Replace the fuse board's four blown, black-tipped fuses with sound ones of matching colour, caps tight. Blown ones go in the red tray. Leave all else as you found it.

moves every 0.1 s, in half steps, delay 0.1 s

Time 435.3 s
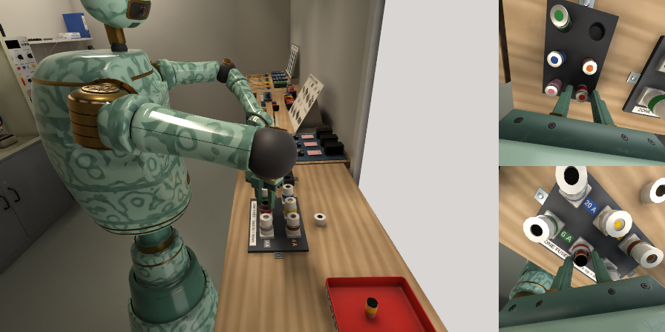C527 R506628424500600500579500439034e509549355 L506632482500600500498500400035e474537534

hold
hold
hold
R500484500 L500486500
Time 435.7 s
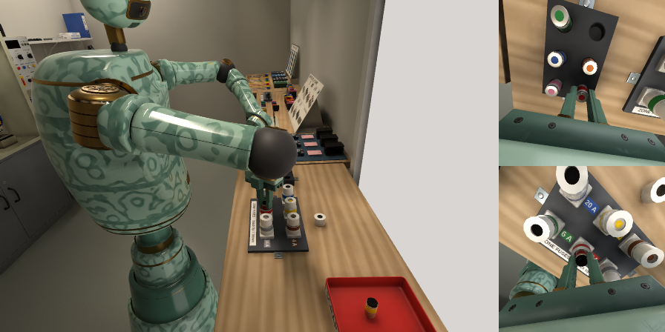C527 R506628424500600500579500439020e509549355 L506633482500600499498499400019e474537534

R500460500 L498462500
R504440493 L497440495
R510430481500502500500 L499422488
R527442459500508500500 L500424467
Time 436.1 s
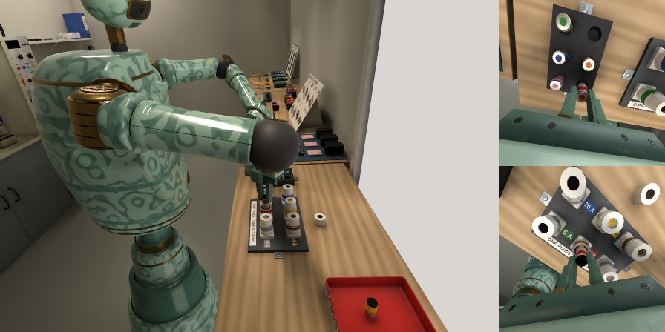C527 R507620423500600500579500439020e510544354 L506625482501600499498499400019e473533535

R546466434500512500500 L499440436500500502500
R556484417500514500500e479478427 L500462414
R559494412500516500500e473488428 L504482404
R560498414498516500500e470500433 L503494401500500500500
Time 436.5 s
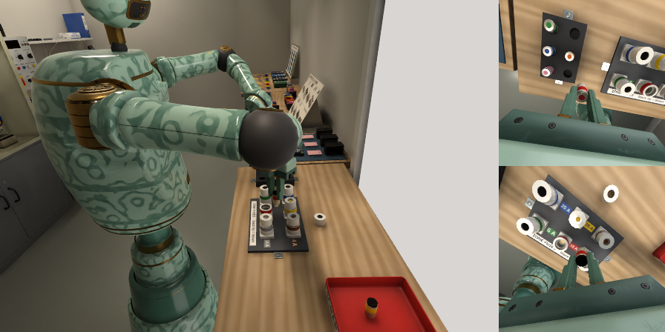C527 R516611410501600501574500432020e507537341 L507612470500600500498500400019e478525528

R560498414498516500500e473496445 L501498401
R560500414500516500500 L501500401
R560498414500516500500 L501500399
R559498412500516500500 L501504401
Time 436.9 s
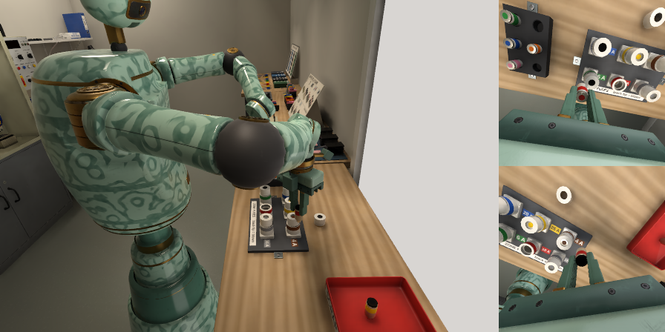C527 R531611388500600500563501423020e498536325 L507611445500600500498500400019e487528505

R558498414500516498500 L502512403
R558500414500516498500 L502524423
R560498414500514498500 L500536457
R560500416500514500500 L500532484
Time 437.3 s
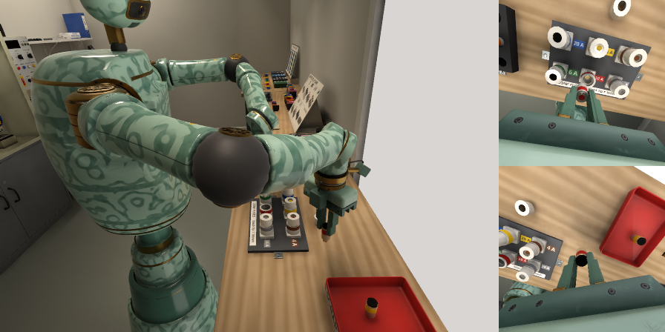C527 R542611371500600500555500416020e495537320 L508614427500600500498500400019e490532491

R559506418500516500500 L501514496
R548516433500514498500 L500502502
R531528456498508499500
R515526478e506506509
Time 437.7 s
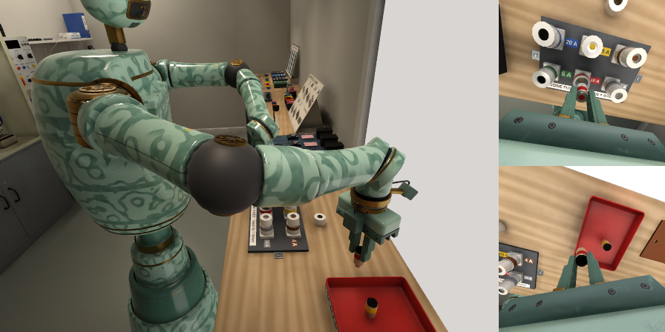C527 R555613353500600501545501411020e494539319 L508619425500600500498500400019e490535489

hold
R500500500
hold
hold
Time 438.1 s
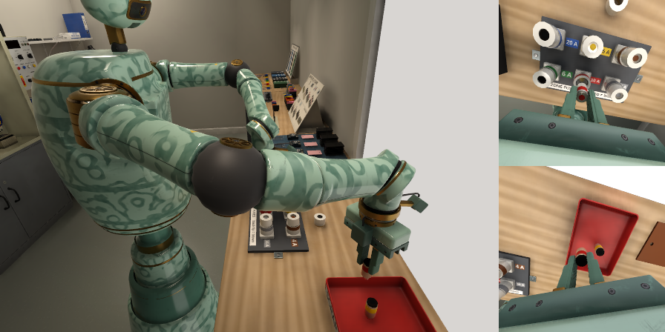C527 R557617350500600500544500410020e495540320 L508618425500600500498500400019e490535489

hold
hold
R499498504
hold
hold
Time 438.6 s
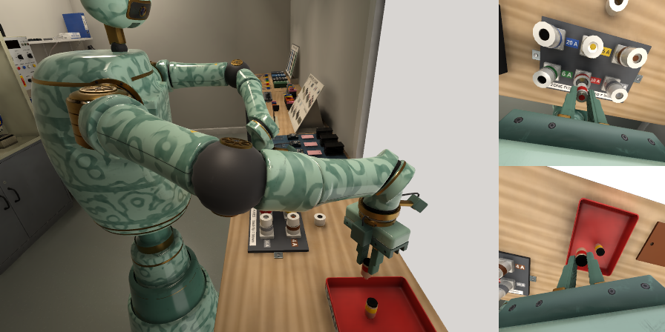C527 R557617350500600500544500410020e495540320 L508618425500600500498500400019e490535489

hold
R498524500 L500514500
R498548500500502500500 L501530498
R500558500 L501534498
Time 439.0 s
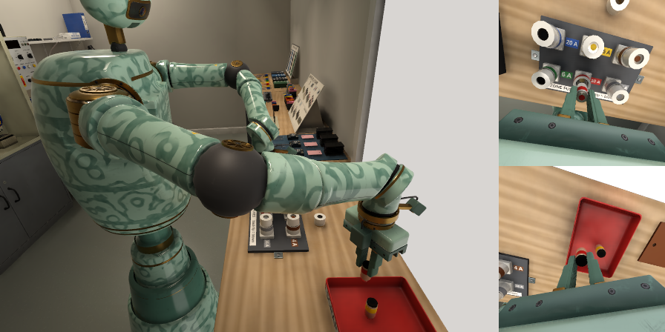C527 R556621351500600500544500410020e495541321 L508621425500600500498500400019e490536489

R502554500 L500530500
R500542502 L498524500
R498526500 L498520500
R498514500
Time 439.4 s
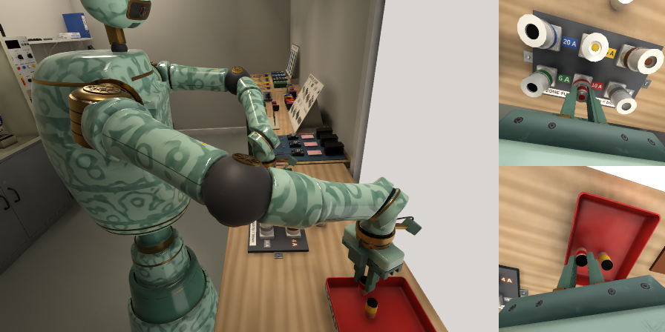C527 R557632350500600500544500410020e496548324 L508628425500600500498500400019e489541487

L498502500
hold
hold
R498498500500500500514 L500500500500500500519
